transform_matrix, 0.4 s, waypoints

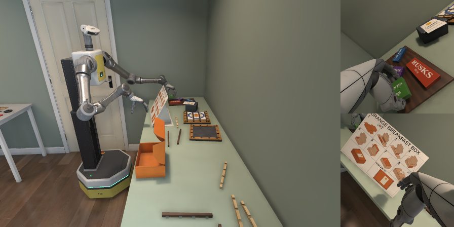R 455 -220 934, -1 0 -100, 97 23 -1, 104, tips 9 -10 133, 25 113 134, 7 113 136, -12 114 131. L 757 425 856, 0 0 -100, -100 1 0, 50, tips 13 -15 134, 25 -81 136, 7 -81 135, -11 -82 131. Base. Camera 662 -1698 1524, 3 92 -39, 100 -5 -2
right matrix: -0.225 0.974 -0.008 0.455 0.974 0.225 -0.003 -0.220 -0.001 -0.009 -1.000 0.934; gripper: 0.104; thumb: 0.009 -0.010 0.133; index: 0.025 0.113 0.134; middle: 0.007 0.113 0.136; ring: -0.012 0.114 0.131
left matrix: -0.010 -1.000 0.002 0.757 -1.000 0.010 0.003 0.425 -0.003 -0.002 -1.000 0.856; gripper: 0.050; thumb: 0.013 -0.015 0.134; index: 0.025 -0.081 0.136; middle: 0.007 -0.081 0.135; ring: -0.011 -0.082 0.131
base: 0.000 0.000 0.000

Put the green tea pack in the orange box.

right thumb: 0.009 -0.009 0.133
left matrix: -0.033 -0.999 -0.001 0.724 -0.999 0.033 0.002 0.407 -0.002 0.001 -1.000 0.924; gripper: 0.035; thumb: 0.014 -0.029 0.133; index: 0.024 -0.073 0.134; middle: 0.007 -0.078 0.134; ring: -0.011 -0.080 0.131
